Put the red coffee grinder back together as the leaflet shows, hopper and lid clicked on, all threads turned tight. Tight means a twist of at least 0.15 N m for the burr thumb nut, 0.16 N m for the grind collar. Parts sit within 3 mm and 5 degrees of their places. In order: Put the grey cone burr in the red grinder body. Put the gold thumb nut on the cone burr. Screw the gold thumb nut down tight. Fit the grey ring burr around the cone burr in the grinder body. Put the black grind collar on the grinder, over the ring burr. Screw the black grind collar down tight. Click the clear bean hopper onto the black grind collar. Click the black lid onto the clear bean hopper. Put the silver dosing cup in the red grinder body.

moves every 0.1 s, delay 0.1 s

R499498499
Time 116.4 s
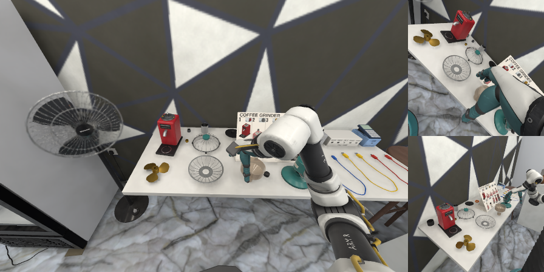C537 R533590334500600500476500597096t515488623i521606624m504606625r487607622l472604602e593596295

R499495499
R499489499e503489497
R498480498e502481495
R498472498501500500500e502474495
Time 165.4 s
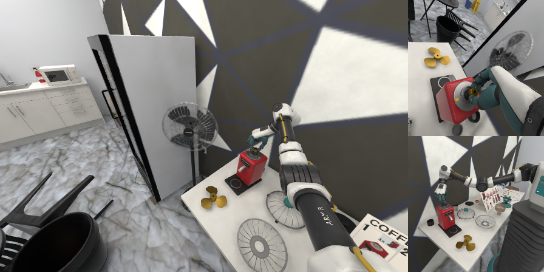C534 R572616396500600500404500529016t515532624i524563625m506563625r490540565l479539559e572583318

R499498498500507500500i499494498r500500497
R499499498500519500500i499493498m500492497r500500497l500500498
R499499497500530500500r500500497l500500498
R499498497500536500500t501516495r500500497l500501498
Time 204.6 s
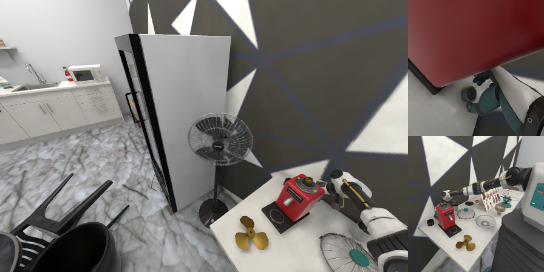C534 R642670361516598513437500578051t515514624i524580625m506580625r490540566l479539559e609594276

Ri500495500m500495500
Rt500499500i500495500m500495500
Ri500495500m500496500
Ri500495500m500495500
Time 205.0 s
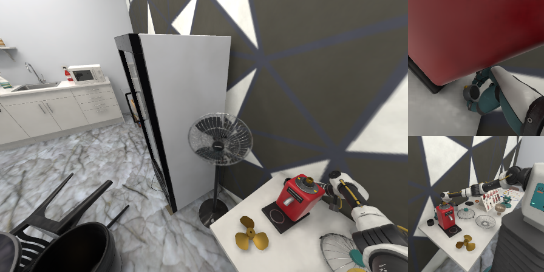C534 R643673361516598513437500578042t515517624i524574625m506574625r490540566l479539559e606596279

Ri500495500m500496500
Ri500499500m500496500
Ri500501500m500495500
Rt500503500i500498500m499500500
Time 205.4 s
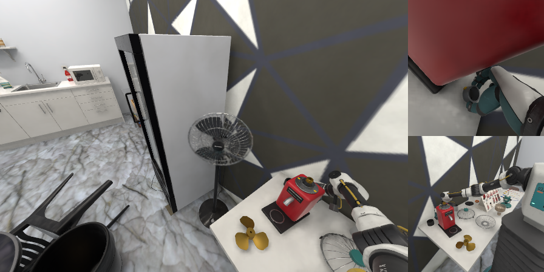C534 R643673361516598513437500578040t515514624i524570626m506569625r490540566l479539559e607596279

Rt500508499i499496499m500499499r500500499
Rt500512499i499494499m500497498r500500497l500500497
Rt500509499
Rr500500497
R497497498r500500497l501501498
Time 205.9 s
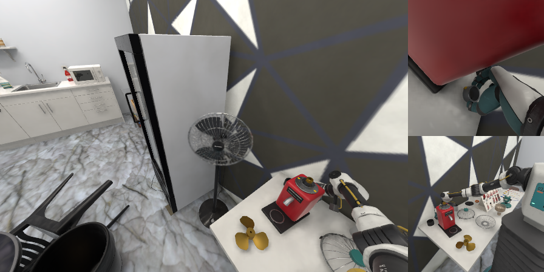C534 R643673361516598513437500578038t515516624i524569625m506569625r490540563l479539557e606596279

Rr500500497l501501498
hold
Rr500500497l500500498
hold
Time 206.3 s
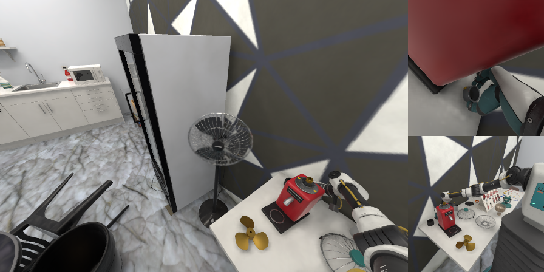C534 R642673361516598513437500578038t515516624i524569625m506569625r490540560l479540554e607596278

hold
R498485499500499500500r499501498l500501498
R497472500499498500500
R495457503497498499500
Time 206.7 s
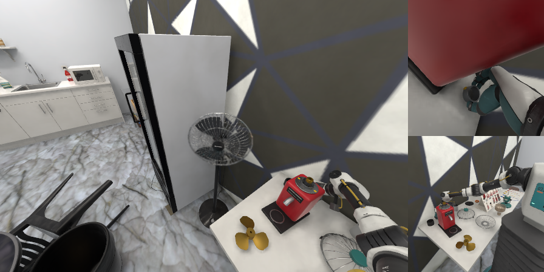C534 R642668361516598513436500577038t515516624i524569626m506569625r490541557l479541552e609593276

R491450506494499500500r500501499
R488444512492504499500t501510499m500496499
R485445517491509498500t501511499i499494499m500495499r500502499l500501500
R482450520493513496500t501512499
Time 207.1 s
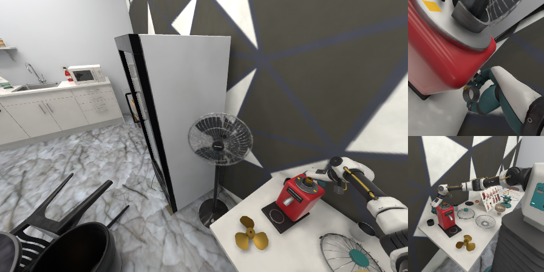C534 R639651365517598504438507578038t515516624i524569626m506569625r490542557l478541551e613586275

R480454522495516495500
R479460522498517495500
R477463523500518495500
R476468523503518496500
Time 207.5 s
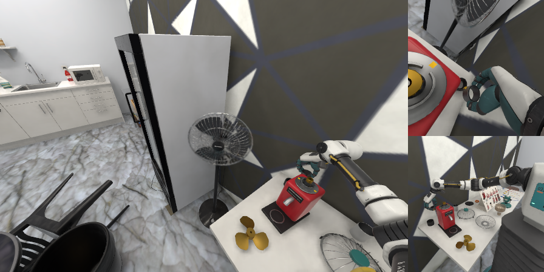C534 R632634374523597494457516589038t515517624i524569626m506569625r490543556l478542551e612586278

R475470523505518497500
R473473522507518499500
R470473520507517501500
R469469511508517502500
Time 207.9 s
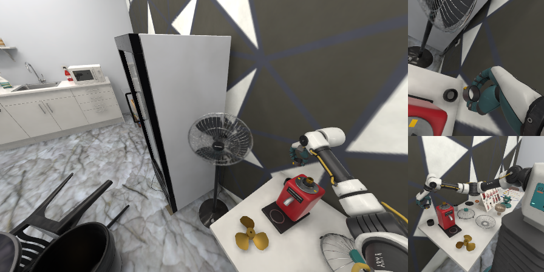C534 R621622384524597495484509598038t515517624i524569626m506569625r490543556l478542551e603594287

R471464499507516503500
R481464485506513503500
R492469477504509503500
R498480481501505502500
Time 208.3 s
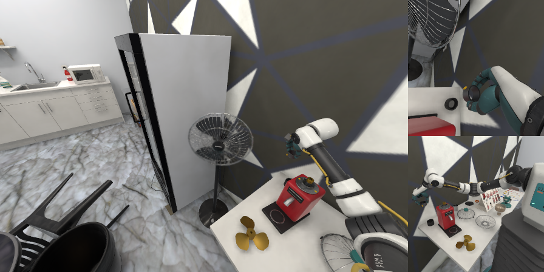C534 R613610382520598499501501600038t515517624i524569626m506569625r490543556l478542551e605593285

hold
hold
R498499501500500500500
hold
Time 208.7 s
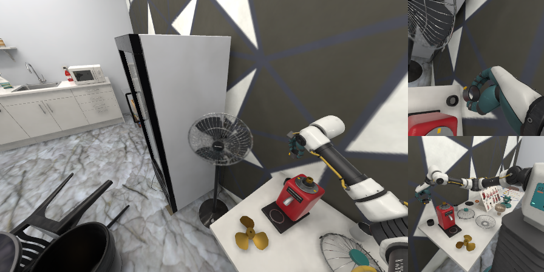C534 R612607379519598499504500600038t515517624i524569626m506569625r490543556l478542551e612585280

hold
B500501496
B500504485
B499509469
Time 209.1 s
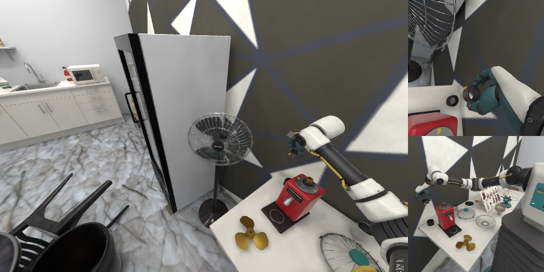C534 R612607379519598499504500600038t515517624i524569626m506569625r490543556l478542551e611585279

B499514453
B499518440
R498496497 B499520432
B499521427
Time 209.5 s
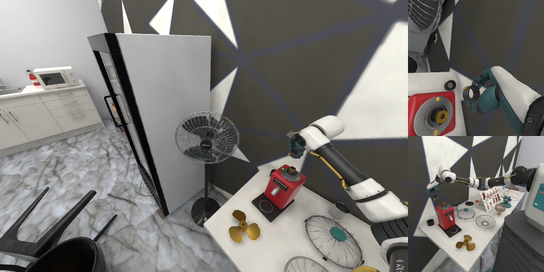C534 R612607379519598499504500600038t515517624i524569626m506569625r490543556l478542551e611585282

B499521426
B500520429
B500518438
Rt500511498i500493498 B499515451
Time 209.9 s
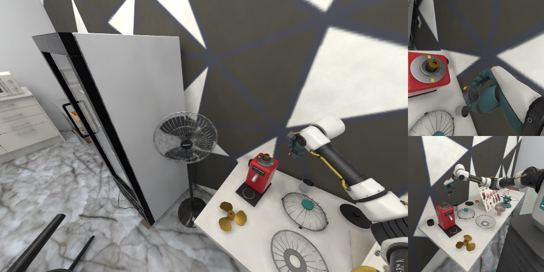C534 R613607379519598499504500600038t515517624i523569626m506569625r490543556l478542551e612585283

B499510465
B499505482
hold
hold
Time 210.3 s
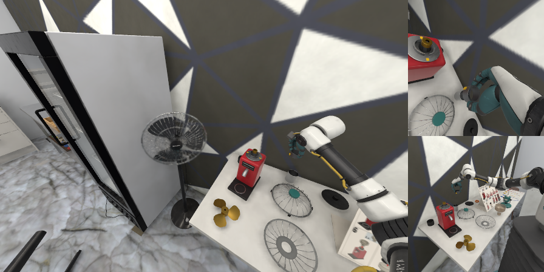C534 R613607379519598499504500600037t515516624i524569625m506569625r490543556l478542551e613585280

hold
hold
hold
hold
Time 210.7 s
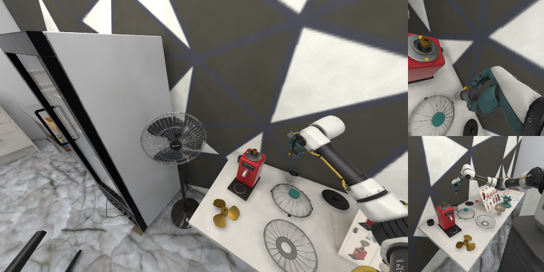C534 R612607379519598499504500600037t515516624i524569625m506569625r490543556l478542551e612585279

hold
hold
R492494503500502500500
R484489507500504500500
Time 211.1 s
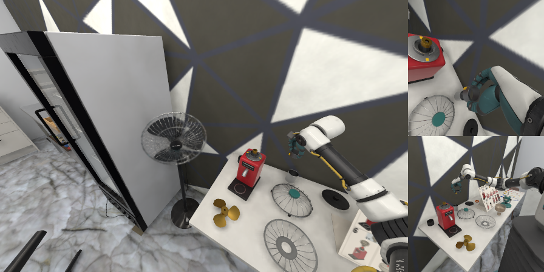C534 R612607380519598499505500600037t515516624i524569625m506569625r490543556l478542551e610587281

R471489513500508499500
R461492516500512499500
R454496518500515499500
R454498517499516499500
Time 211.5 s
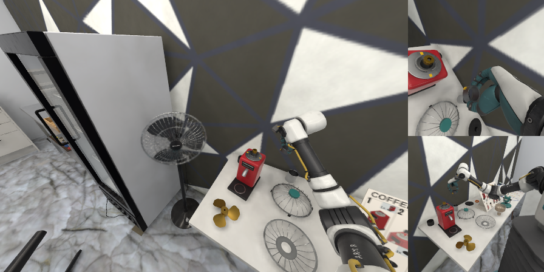C534 R601604384519598497517500599037t515516624i524569625m506569625r490543556l478542551e595598293

R454501515499516499500t502512499i499495499
R454502514500517499500
R456504513500516499500
R459505513500513499500
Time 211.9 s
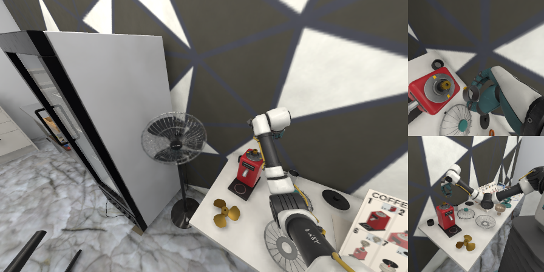C534 R581605391518598492541500591037t516516625i524569625m506569625r490543556l478542551e560605309

R467507510500509499500
R476507506500506499500
R488504502500503499500
R495501500
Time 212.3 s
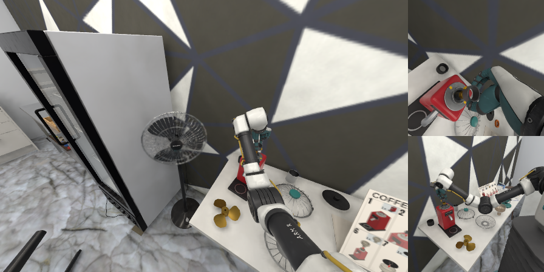C534 R571609395518598489550500587037t516516625i524569625m506569625r490543556l478542551e549604312

hold
hold
hold
hold
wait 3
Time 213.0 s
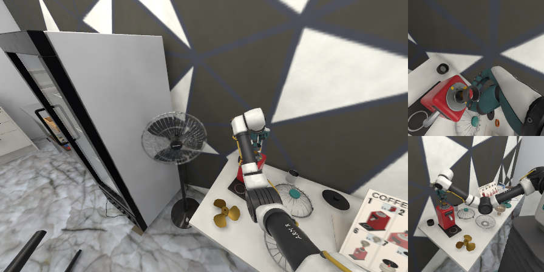C534 R571609395518598490550500587037t516516625i524569625m506569625r490543556l478542551e548604312

R501499498
hold
hold
hold
R500501498500501500500
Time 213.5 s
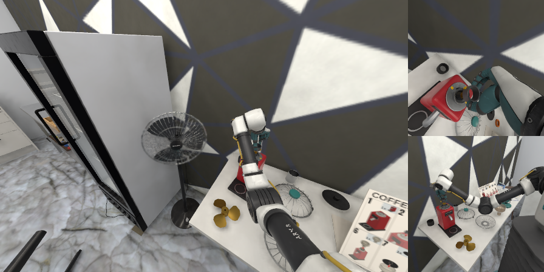C534 R571609395518598490550500587037t516516625i524569625m506569625r490543556l478542551e549604312

R500506497
R500511497
R499512498
R499512498
